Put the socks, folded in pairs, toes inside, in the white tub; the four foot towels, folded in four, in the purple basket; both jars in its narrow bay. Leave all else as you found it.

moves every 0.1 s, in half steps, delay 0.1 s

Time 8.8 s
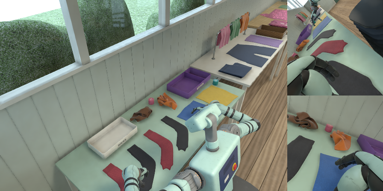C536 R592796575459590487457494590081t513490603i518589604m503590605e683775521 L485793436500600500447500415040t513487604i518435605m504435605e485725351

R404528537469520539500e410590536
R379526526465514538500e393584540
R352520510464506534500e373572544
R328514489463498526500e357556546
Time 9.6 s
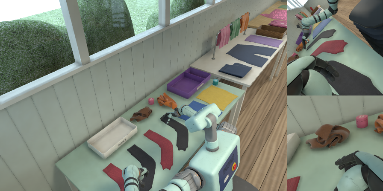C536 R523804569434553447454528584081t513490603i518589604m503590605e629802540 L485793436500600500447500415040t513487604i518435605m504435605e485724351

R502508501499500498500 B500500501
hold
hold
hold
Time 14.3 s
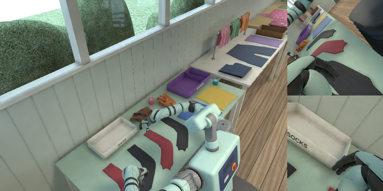C536 R485791533488598481430505571051t513508604i518572606m504572605e577751552 L485793436500600500447500415040t513487604i518435605m504435605e485724351

R443504439516494492500t500505500m500499500
R440504437516494492500t501517498i500490499m500495499
R440506435514494492500t500503500i500496500m500496500
R445508438513496495500t500506500i500496500
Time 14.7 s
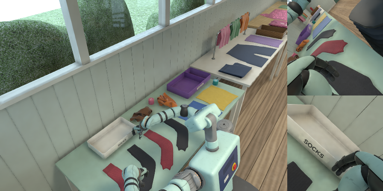C536 R474792522496600492427502568046t513511604i518570606m504570605e560749537 L485793436500600500447500415040t513487604i518435605m504435605e485724351

R467506461510498497500t499495500i500501500
R491502488t499496500
hold
hold
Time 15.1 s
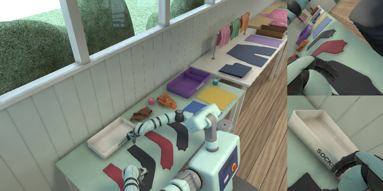C536 R464793512501600501425500567038t513515604i518565605m504566605e551749525 L485793435500600501447501415040t513487604i518435605m504435605e485724351

hold
hold
R507524494500502500500 L504524501500492500500
R512548491500506500500 L507548502500486500500
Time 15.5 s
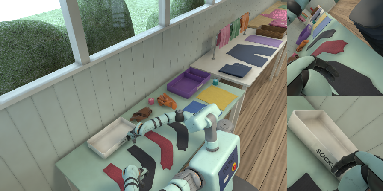C536 R464793512500600501425500567040t512513604i518565605m504566605e551749525 L485793436500600501447501415040t513487604i518435605m504435605e485724351

R514552490500506500500e502520499 L507552502500486500500
R512546491498504501500 L506546500501486502500
R511538493500504500500 L506538500501490502500
R507532494 L504530501500494500500
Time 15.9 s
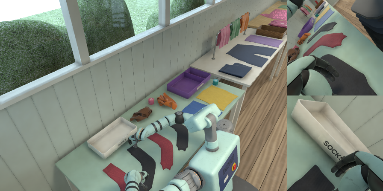C536 R466804510500600500428500569040t512513604i518565605m504566605e551754525 L486804436500600501456501410040t513487604i518435605m504435605e483728352

R503526497 L504526501500496500500
R502522499 L502522499
R504518501 L502518499
R504516501 L502514499
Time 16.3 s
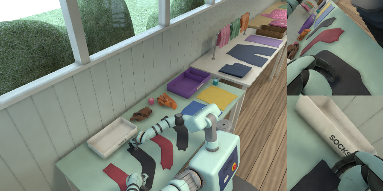C536 R467810509500600501429500570040t512513604i518565605m504566605e551757524 L486810436501600501459501409040t513487604i518435605m504435605e481732353

R502512499 L502510499
R502506499 L502508499
hold
hold
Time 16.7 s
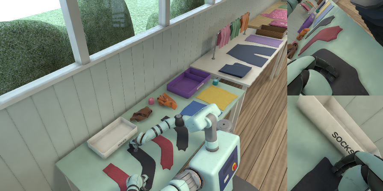C536 R467813509500600501429500570040t512513604i518565605m504566605e551759524 L486813436501600501459501409040t513487604i518435605m504435605e480733353

hold
hold
hold
Li500499500
Lt500499501m500499501
hold
Rm500499500
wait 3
Lt500500499
hold
Rt501505500i500497500m500498500 Lt500496499i500502500m500501500
Rt501516498i500490499m500495499 Lt501488498i500507499m500504499
R504502499t502526494i500484497m500491498 Lt501479496i500513498m500507498
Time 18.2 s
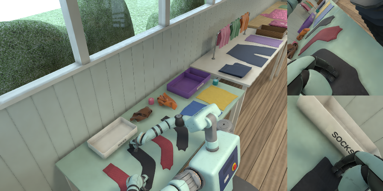C536 R467813509500600501429500570038t512514604i518565605m504565605e551759524 L486813436500600501459501409039t513486604i518435605m504435605e480733353

Rt502523494i499485497m500491498 Lt502477494i499514497m500508498
R502500499t501511497i500491498m500493499 L502502499t502481494i499513497m500508499
Rt500499501i500498500m500496500 Lt500493498i500506499
Rt499495503i500502501m500499501 Lt500500501i500502500
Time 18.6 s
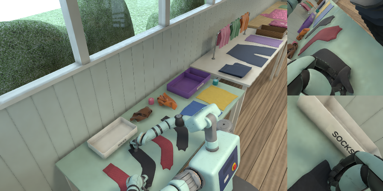C536 R467813509500600501429500570001t514538599i517549602m504555603e551759524 L486813436500600501459501409005t514463599i517449603m504443603e480733353

Rt499490503i500505502m500502501 Lt499508503i500498501m500499501
Rt499486503i500509502m500505501 Lt499515504i500493502m500496502
Rt499486503i500509502m500505501 Lt499516504i501491502m500495502
Li501492502m500495502
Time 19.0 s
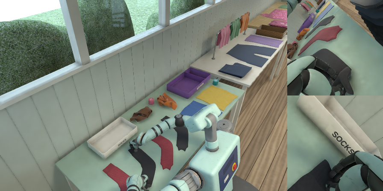C536 R467813509500600501429500570013t513529603i517553604m504556604e551759524 L486813436500600501459501409010t514469602i517447604m504445604e480733353

Lt499507501i501493501m500495501
Rt500497500 Lt499505501
Ri501502500 Li500496501m500496501
Rt500501500i501500500m500499500 Lt500498500i500499500m500499500
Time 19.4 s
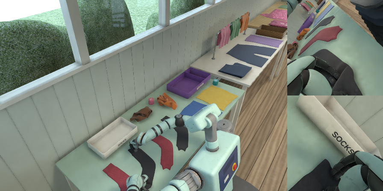C536 R467813509500600501429500570026t513520605i517558605m504559605e551759524 L487813436500600501459501409027t513480604i518440605m504441605e480733353

Rt500502500i500499500m499500500 L502504499t501488498i499506499m500503499
Rt501510498i500494499m500498499 Lt502479494i499513497m500507498
Rt502518495i499488497m500495499 Lt503474490i499517495m500509497
Rt502519494i499488496m500494498 Lt502483494i500511497
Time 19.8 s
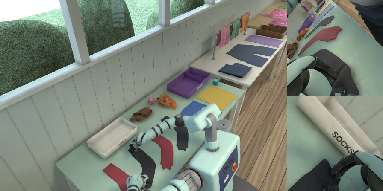C536 R467813509500600500429500570019t513525604i518556605m503557604e551759524 L487813436500600501459501409009t514467602i517447604m504444604e480733353

Rt501509497i500494498m500496499 Lt500497499i500503499m500503500
Rt500504499i500497500m500497500 Lt500499500i500503500
Rt498486505i501508503m500503502 Lt500501501i500501500
Rt498488505i500507503 Lt500497499i500504499m500501500
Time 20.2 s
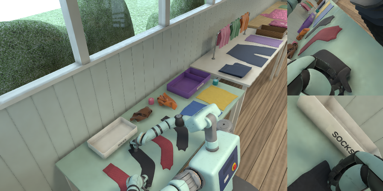C536 R467813509500600501429500570000t514537600i517548603m503552604e551759524 L486813436500600501459501409002t514463601i517450604m504448603e480734353

Ri500505502m500501501 Lt500498500m500501501
Rt500499501m500500501 Lt501491497i500508498m500504500
Rt501511497i500494498m500496499 Lt502485494i500512496m500506499
Rt502521492i500487495m500493497 Lt501486494m500505498
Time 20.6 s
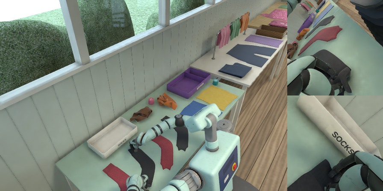C536 R467813509500600501429500570013t513527604i517553605m503554605e551759524 L487813436500600501459501409000t514463601i517450604m504450604e480733353

Lt501489496i499510497m500503499
Rt503520489i499487494m500493497 Lt501487494i499512496m500504499
Rt503519489i499486494m501494498
Rt504517491 Lt501488495i499511496
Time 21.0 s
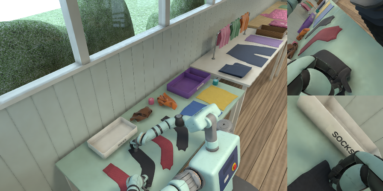C536 R467813509500600501429500570000t512542599i517546603m503547602e551759524 L487813436501600501459501409000t514462602i518450604m503452604e480733353

Rt501487505i499505502m500505503 Lt500491497i499509497m500503499
Rt501495503i497503501m500500501 Lt501483492i499514495m500506498
Rt500486506i497506503m499502502 Lt502479489i500517493m501507497
Rt501494504i499500502m500498501 Lt504471481i499524488m501511495
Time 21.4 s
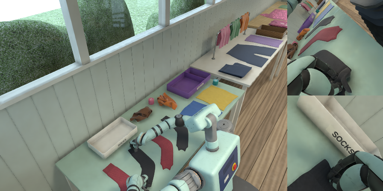C536 R467813509500600501429500570000t512541601i518546604m504548604e551759524 L487813436501600501459501409000t514462602i517451605m503453604e480733353

R502502501m500497501 L502504499t505469478i498525486m501511494
Rt500502501i500497501m500496501 Lt504469478m500511494
R502502499t500503501i500495500m500496500 Li497525486
Rt500504500i500494499m500495500 Lt505469478
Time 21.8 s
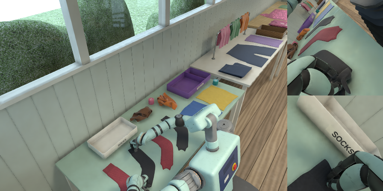C536 R467813509500600501429500570000t513536604i518546606m504546605e551759524 L487813436501600501459501409000t514461602i519451605m503454603e480733353

Rt500505500i500493498m500495500 Lt505468478i498526486
Rm500495500
Rt501512496i499491497m500496498
Rt504529487i497481491m501491495 Li498527485m503510495
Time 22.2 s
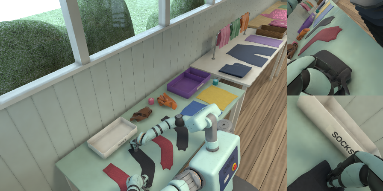C536 R467813509500600501429500570000t512536605i519543606m503541606e551759524 L487813436501600501459501409000t513461602i518451605m501456603e480733353

Rt507542474i495472483m501486491
Rt508543471i495471481m501486491
Rm501486491
hold
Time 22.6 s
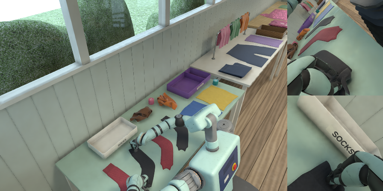C536 R467813509500600501429500570000t511543604i518539604m504539604e551759524 L487813436501600501459501409000t513461602i518451605m501456603e480733353

hold
Rt509538472
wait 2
R504492499t507533477i496477485m501489493
R506486498t504520489i497486492m501495496
R503486497t502495499i499501499m500506500
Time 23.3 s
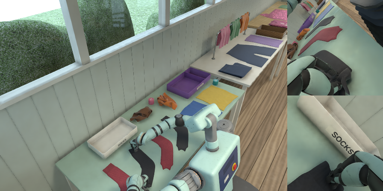C536 R468812509500600500429500570000t512545603i518539605m504538604e552759524 L487813436501600501459501409000t513461602i518451605m501456603e480733353

R503490497t500492502i500503501m499504501
R507494496t500486502i499506500m499508501
R509498496t501489503i499503501m500505502
R509500496501500502500t501485502i500508500m500510501
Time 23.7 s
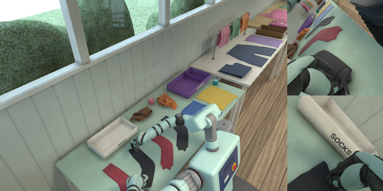C536 R468810508500600501429500570000t512543602i518542605m503542604e552758525 L487813436501600501459501409000t513461602i518451605m501456603e480733353

R509500496503500503500t500489502i500505501m500506502
R509500496t500483502i500510501m499511502
R511500493503500503500t500491501i500504500m500504501
R509502494t500490500i500507500m500507500
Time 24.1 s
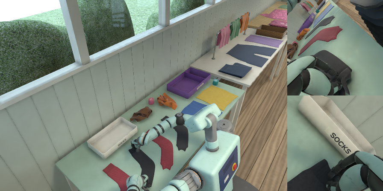C536 R470810507498600502429497570008t512530604i518550606m503550605e553758526 L487813436501600501459501409000t513461602i518451605m501456603e480733353

R509502496502500501500t500496501i500503500m500503500
Rt501493501i499507500m500508500
R504500499501500502500t501489501i499510500m500511500
R504502499t501488500i500513500m500513500
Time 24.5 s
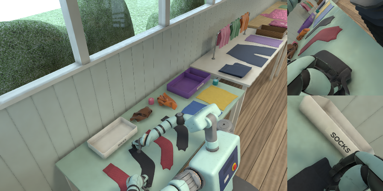C536 R471810506497600504429495570019t512523604i518555605m503555605e553758527 L487813436501600501459501409000t513461602i518451605m501456603e480733353

R502508499i500509500
R502512499t500495500
R502512499
R502512501
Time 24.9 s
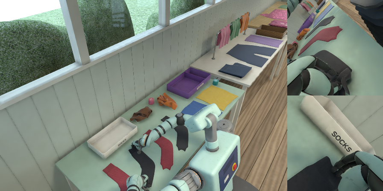C536 R471812506496600504429494570043t513512604i518567605m503568605e553759527 L487813436501600501459501409000t513461602i518451605m501456603e480733353

R502510501
hold
hold
hold
Rt500504500i500498500m500499500
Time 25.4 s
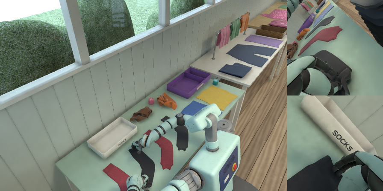C536 R472813506496600503429495570043t513512604i518567605m503568605e553759527 L487813436501600501459501409000t513461602i518451605m501456603e480733353

Rt500511499i500494499m500497499
Rt501517497i500490498m500495499
Rt501517497i500490498m500494499
Rt502520495i499488498m500492499
Rt500510498i500493499
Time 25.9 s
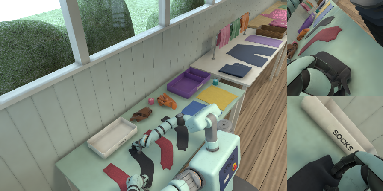C536 R472813506496600504429495570023t514525603i518558604m503563604e553760527 L487813436501600501459501409000t513461602i518451605m501456603e480733353

Rt500502500i500498500
Rt499496502i500501501m500498500
Rt499495502i500502501m500499501
Rt499492502i500504501m500501501
Rt499488502i500507501m500503501
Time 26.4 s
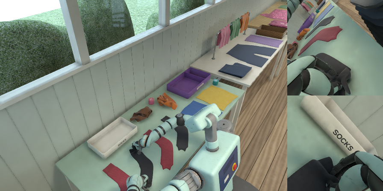C536 R472813506496600504429494570011t514531602i517553604m503557604e553760527 L487813436501600501459501409000t513461602i518451605m501456603e480733353

Rt499487502i500507501m500504501
Rt499488502
Rt499489502
Rt500497501m500499500
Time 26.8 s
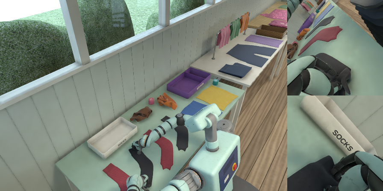C536 R472813506496600504429494570025t513522603i517560605m503561605e553760527 L487813436501600501459501409000t513461602i518451605m501456603e480733353

Rt501507499i500496499m500497499
Rt501515497i500491499m500495499
Rt502522494i500487497m501493498
Rt503527488i500483494m501490497
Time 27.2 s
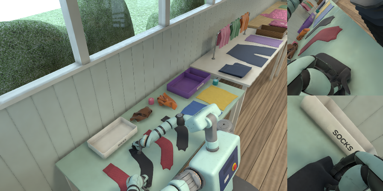C536 R472813506496600504429495570015t513529602i517555604m503557604e553760527 L487813436501600501459501409000t513461602i518451605m501456603e480733353

Rt503521490i499486495m500491497
Rt502511495i499491497m500494499
Rt501510497i499491498
Rt502512495i500489497m500496499
Rt502513494i500488496m500495499
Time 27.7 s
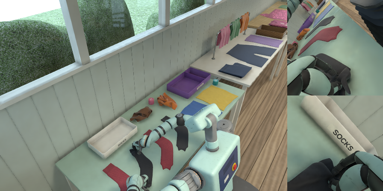C536 R472813506496600504429494570000t513538601i517550604m504551603e553760527 L487813436501600501459501409000t513461602i518451605m501456603e480733353

Rt502515493i500486495m500493498
hold
Rt503520490i499484493m500492497
Rt504528482i498477489m501489495
Rt505529481i499477488m501488495
Rt505529480i499475487m501488494
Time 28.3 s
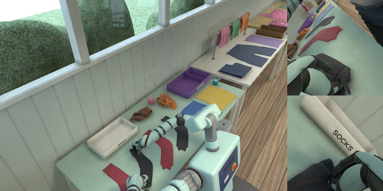C536 R472813506496600504429494570000t514538601i518550604m504549604e553760527 L487813436501600501459501409000t513461602i518451605m501456603e480733353

Rt505530480m500487494
Rt505530479
Ri498475486
Rt505531479i498474486
hold
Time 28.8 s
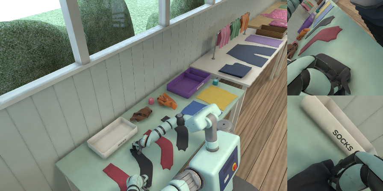C536 R472813506496600504429494570000t514539601i518550605m501546604e553760527 L487813436501600501459501409000t513461602i518451605m501456603e480733353

R502500499m503489494 L502500499
R512480497t505531478i498473485 L509482502498502501500
R522458496m502488494e506470517 L518462504498504501500
R526448497 L522450507501506502500
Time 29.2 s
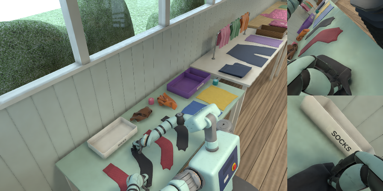C536 R472811506496600504429494570000t515539602i518550605m504547604e554759528 L487811436501600500459500409000t513461602i518451605m501456603e480733353

R527448499 L525450510502506501500
R522452507 L524454514500506500500
R520454511 L522456519499508498500
R519454516 L521454524499510498500
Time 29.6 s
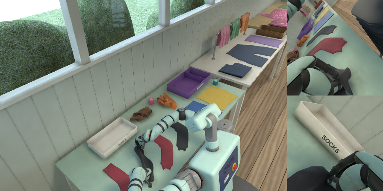C536 R478799507496600504429494570000t515539602i518550605m504546604e556752533 L492799439500600500454500411000t513460602i518451605m501456603e482728352

R516452521 L524454527500512500500
R515450525 L525452531500516500500
R516452531 L526452535500518500500
R517456535 L527456539500516500500
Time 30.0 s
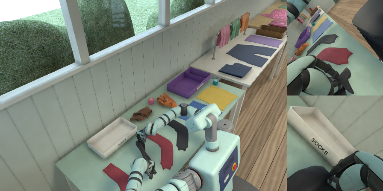C536 R481789511496600504429494570000t515539602i518550605m504546604e560745537 L497789445500600500446500416000t513460602i518450605m501456603e479730356

R518460537 L528462542502516499500i498528485
R522470536 L530470544502512499500
R524480537 L532480543500508500500
R527488540 L534488545t506468477
